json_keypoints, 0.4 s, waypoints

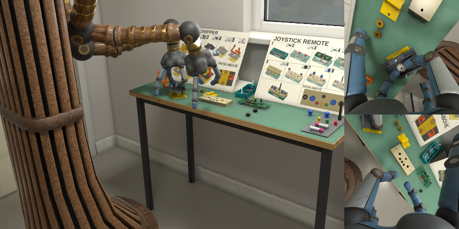R 536 -212 130, 51 19 -84, 34 -94 0, 28, tips 0 -24 179, 146 0 158, 0 23 179, -146 0 158. L 584 29 45, 3 -3 -100, -19 -98 3, 20, tips 0 20 163, 121 0 175, 0 -20 163, -116 0 177. Base. Camera -637 -1315 629, 61 70 -37, 74 -67 -6
{"right": {"points": [474.5, -234.6, 230.7, 528.1, -189.7, 130.3, 544.4, -234.7, 130.3], "thumb": [0.0, -24.1, 179.0], "index": [146.0, 0.0, 157.7], "middle": [0.1, 23.4, 178.8], "ring": [-145.6, 0.0, 158.0]}, "left": {"points": [580.3, 32.6, 165.3, 580.3, 9.1, 45.9, 587.9, 48.6, 44.9], "thumb": [0.0, 19.8, 162.7], "index": [121.4, 0.0, 175.2], "middle": [0.3, -20.0, 163.2], "ring": [-116.1, 0.1, 177.1]}, "base": [0.0, 0.0, 0.000]}

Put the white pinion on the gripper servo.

{"right": {"points": [474.1, -234.4, 230.9, 527.7, -189.5, 130.4, 544.0, -234.7, 130.4], "thumb": [0.0, -24.2, 179.0], "index": [145.9, 0.0, 157.8], "middle": [0.1, 24.2, 178.6], "ring": [-145.9, 0.0, 157.8]}, "left": {"points": [580.3, 34.8, 164.4, 579.6, 9.6, 45.3, 587.8, 49.6, 43.8], "thumb": [0.0, 20.9, 162.7], "index": [121.4, 0.0, 175.3], "middle": [0.3, -21.0, 163.2], "ring": [-116.3, 0.0, 176.9]}, "base": [-0.4, -0.1, 0.001]}
